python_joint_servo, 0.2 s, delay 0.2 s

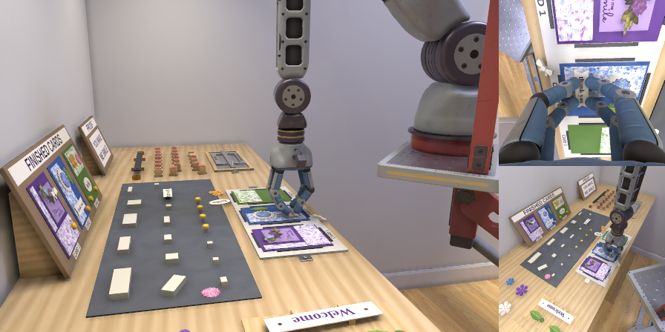R joints -30 42 139 -2 0 -11, 543 170 22, -1 -1 -100, 73 68 -1, 6, tips 18 -9 147, 18 13 146, -18 12 147, -18 -12 147. Torso joints 484. Base. Camera 142 1018 351, 50 -83 -24, -86 -52 0
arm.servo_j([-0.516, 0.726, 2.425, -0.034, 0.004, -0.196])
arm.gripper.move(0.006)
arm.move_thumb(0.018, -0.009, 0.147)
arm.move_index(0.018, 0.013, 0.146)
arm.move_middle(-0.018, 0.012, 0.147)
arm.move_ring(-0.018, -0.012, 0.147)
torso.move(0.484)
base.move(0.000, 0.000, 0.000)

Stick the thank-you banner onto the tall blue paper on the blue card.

arm.servo_j([-0.515, 0.739, 2.423, -0.031, -0.007, -0.206])
arm.gripper.move(0.003)
arm.move_thumb(0.018, -0.011, 0.146)
arm.move_index(0.018, 0.011, 0.146)
arm.move_middle(-0.018, 0.010, 0.145)
arm.move_ring(-0.018, -0.011, 0.145)
